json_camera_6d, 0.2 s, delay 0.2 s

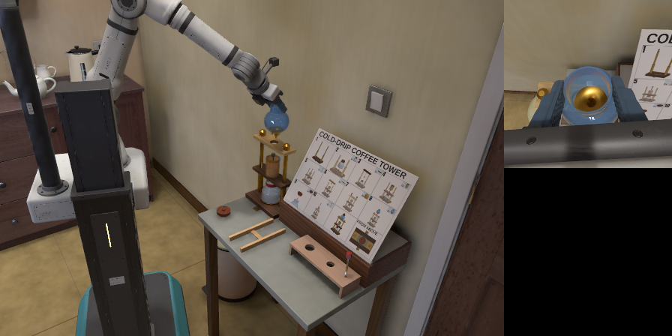R 87 -212 1391, 48 42 77, 68 38 -63, 50. Base. Camera 929, 3 -87 -49
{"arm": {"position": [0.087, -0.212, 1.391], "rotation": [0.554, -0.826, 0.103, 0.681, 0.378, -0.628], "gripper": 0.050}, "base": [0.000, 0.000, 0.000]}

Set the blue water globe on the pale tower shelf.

{"arm": {"position": [0.085, -0.214, 1.429], "rotation": [0.553, -0.827, 0.101, 0.681, 0.379, -0.627], "gripper": 0.045}, "base": [0.000, 0.000, 0.000]}
